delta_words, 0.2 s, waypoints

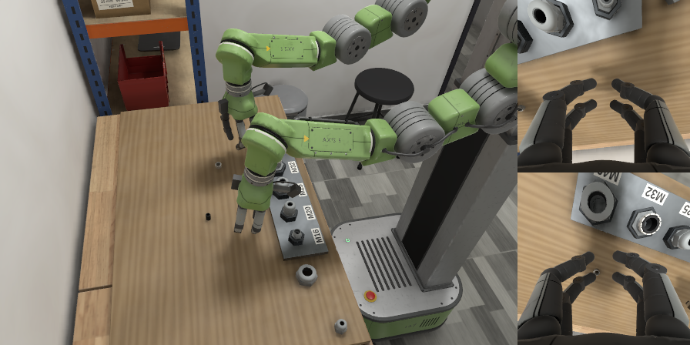R -39 728 821, 1 100 0, 52 0 -85, 26, tips 18 -21 147, 18 21 146, -18 21 147, -18 -21 147. L -17 751 572, -15 99 2, -9 0 -100, 21, tips 19 19 147, 18 -18 147, -18 -18 147, -18 18 146. Base. Camera 832, 1 72 69, 100 -1 0

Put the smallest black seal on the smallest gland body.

R left 27 up 1 away 20 tipaway 0 open 1t500500500i500500500m500501500r500500500 L left 57 down 2 away 27 ccw 7 tipleft 2 open 1t500500500i500500501m500500500r500500501 B500500500
